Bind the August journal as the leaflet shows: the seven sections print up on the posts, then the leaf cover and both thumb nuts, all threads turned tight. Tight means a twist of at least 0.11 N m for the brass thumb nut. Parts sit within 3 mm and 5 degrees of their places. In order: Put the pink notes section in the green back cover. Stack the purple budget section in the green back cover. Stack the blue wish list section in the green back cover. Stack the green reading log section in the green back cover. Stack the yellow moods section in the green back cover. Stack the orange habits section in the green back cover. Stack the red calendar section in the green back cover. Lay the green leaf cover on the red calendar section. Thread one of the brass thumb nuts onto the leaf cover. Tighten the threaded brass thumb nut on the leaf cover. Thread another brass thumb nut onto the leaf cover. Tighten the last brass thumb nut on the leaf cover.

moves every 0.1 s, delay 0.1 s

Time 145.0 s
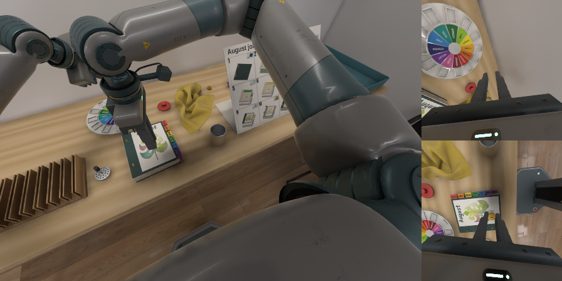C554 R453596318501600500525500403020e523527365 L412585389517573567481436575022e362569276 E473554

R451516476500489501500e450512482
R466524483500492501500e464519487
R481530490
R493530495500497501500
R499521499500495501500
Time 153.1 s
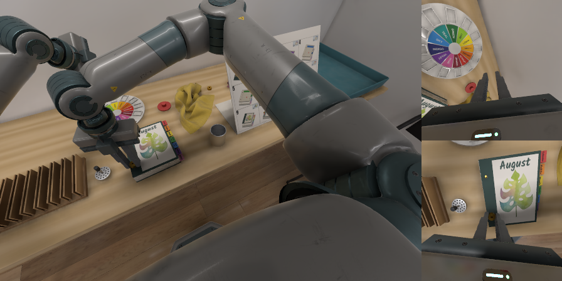C554 R437613311500600500599500514020e506534360 L412585389517573567481436574022e362569277 E473554

R501500500500550500500
R501500500500549500500
R501500500500536500500
R501500500500521500500
hold
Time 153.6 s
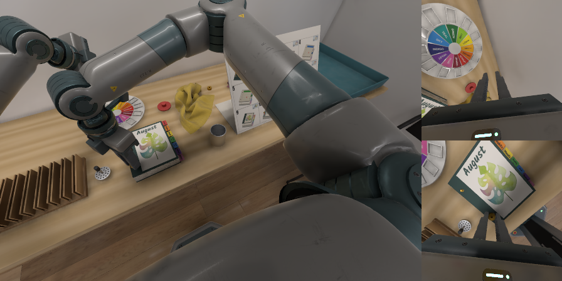C554 R437613311500600500586500449020e506532360 L412585389517573567481436574022e362569277 E473554

hold
hold
hold
R501500500500478500511
R501500500500456500500
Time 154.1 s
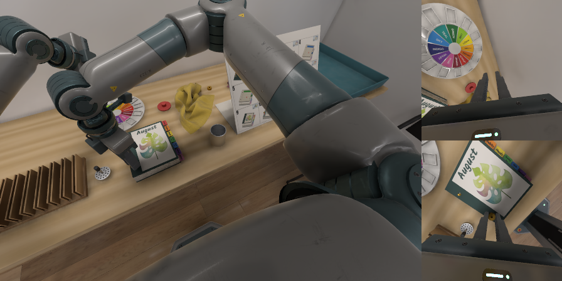C554 R437613311500600500582500443020e506532360 L412585389517573567481436574022e362569277 E473554

R501500499500439500500
R501499499500432500500
R501498498500430500500
R501498499500429500500
R501498499500430500500e501504501
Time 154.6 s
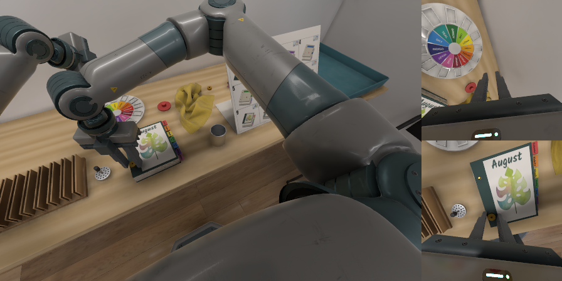C554 R438613311500600500599500516031e506535360 L412585389517573567481436574022e362569277 E473554

R501498500500430500500
R501498500500430500500
R501498499500429500500
R501499499500429500500
R501499499500429500500
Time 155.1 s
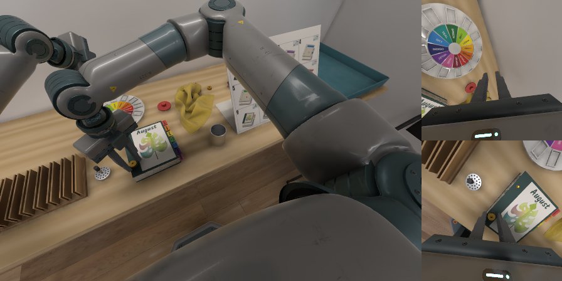C554 R438612311501600500541500591031e506536360 L412585389517573567481436574022e362569277 E473554

R501499499500429500500e501504501
R501499499500430500500
R501499500500430500500
R501500500500430500500
R501500500500429500500
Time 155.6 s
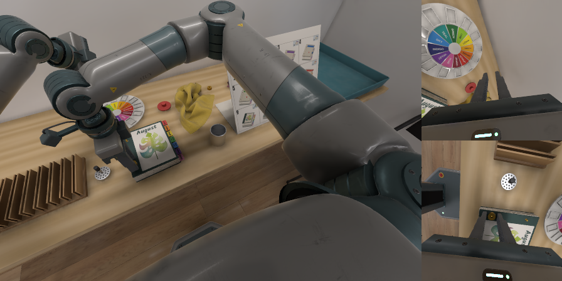C554 R437612311500600501445500584031e506538360 L412585389517573567481436574022e362569277 E473554

R501499500500429500500
R501499499500429500500
R501499499500430500500
R501499499500430500500e500503500
R501499500500430500500
